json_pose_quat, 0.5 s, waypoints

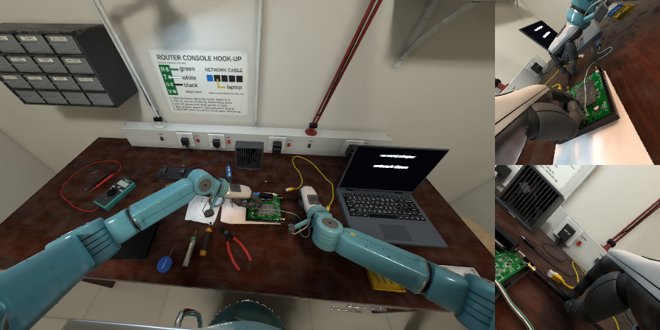R 523 -186 771, 47 -1 -88, 88 -1 47, 0, tips 15 38 124, 16 54 125, 6 43 71. L 483 35 765, 5 -14 -99, -32 94 -15, 0, tips 33 -78 95, 29 -110 122, 5 -40 64. Base. Head 3 47. Camera 155 5 1343, 69 4 -73, 6 -100 0
{"right": {"position": [0.523, -0.186, 0.771], "rotation": [0.171, 0.692, 0.681, 0.169], "gripper": 0.000, "thumb": [0.015, 0.038, 0.124], "index": [0.016, 0.054, 0.125], "middle": [0.006, 0.043, 0.071]}, "left": {"position": [0.483, 0.035, 0.765], "rotation": [0.011, -0.163, 0.984, -0.074], "gripper": 0.000, "thumb": [0.033, -0.078, 0.095], "index": [0.029, -0.110, 0.122], "middle": [0.005, -0.040, 0.064]}, "base": [0.000, 0.000, 0.000], "head": [0.060, 0.815]}

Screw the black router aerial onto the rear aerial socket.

{"right": {"position": [0.528, -0.187, 0.769], "rotation": [-0.041, 0.715, 0.697, -0.044], "thumb": [0.018, 0.061, 0.115], "index": [0.020, 0.033, 0.115], "middle": [0.006, 0.043, 0.066]}, "left": {"position": [0.483, 0.036, 0.763], "rotation": [0.011, -0.163, 0.984, -0.069], "thumb": [0.033, -0.078, 0.094], "index": [0.028, -0.107, 0.122]}, "head": [0.058, 0.815]}
